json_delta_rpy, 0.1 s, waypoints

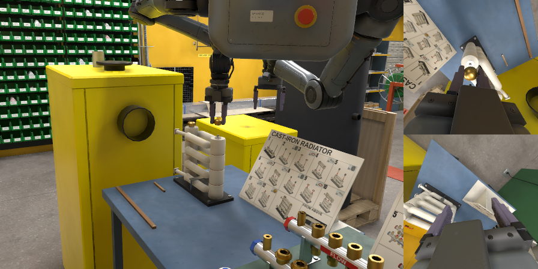R 535 6 348, 0 0 -100, 0 -100 0, 94. L 338 185 320, 0 0 -100, 5 100 0, 31. Base. Camera -940 15 608, 95 17 -26, 18 -98 3

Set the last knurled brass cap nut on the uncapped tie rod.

{"right": {"position": {"x": -1.1, "y": 0.1, "z": -0.4}, "rotation": {"roll": 0.0, "pitch": 0.1, "yaw": 0.0}}, "left": {"position": {"x": 3.7, "y": -0.5, "z": -3.2}, "rotation": {"roll": -0.1, "pitch": -0.4, "yaw": -0.4}, "grip": 0.00}, "base": {"forward": -0.4, "left": 0.2, "turn_left": 0.0}}
